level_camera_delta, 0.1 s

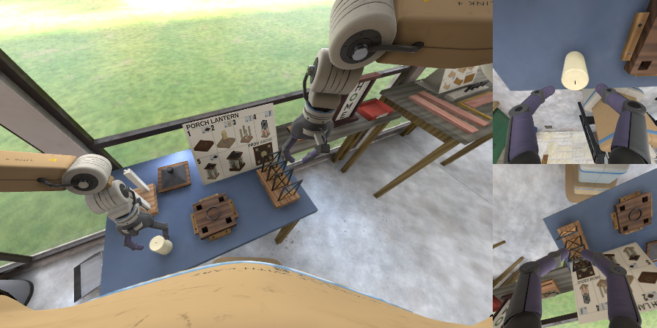R 150 365 291, 0 100 0, -100 0 3, 19, tips 0 -18 146, 0 17 146. L -313 599 121, 10 97 -24, 92 0 39, 66, tips 0 42 146, 0 -40 147. Base. Camera 710, 0 80 60, 100 0 0

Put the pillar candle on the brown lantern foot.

R500500499500500500501t500500500i500500500 L500500501500500500501t500499500i500500500 B500500500
